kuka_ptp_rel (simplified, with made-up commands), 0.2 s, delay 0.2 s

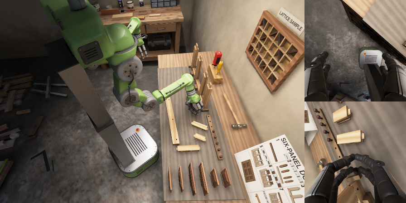R joints 3 -12 38 68 112 112 27, 458 -348 71, 0 -52 -85, -37 79 -49, 0, tips 19 -6 145, 18 5 146, -18 14 146, -18 -11 146. L joints 19 -34 91 55 59 -147 130, 426 315 230, 0 0 -100, 0 -100 0, 126, tips 18 74 147, 18 -74 147, -18 -74 147, -18 74 147. Torso joints 814. Base. Camera -102 -699 989, 31 54 -78, 81 -58 -8

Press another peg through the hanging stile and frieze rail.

R: PTP_REL {A1 -4.07, A2 1.04, A3 -3.61, A4 3.33, A5 5.01, A6 -3.23, A7 18.99}
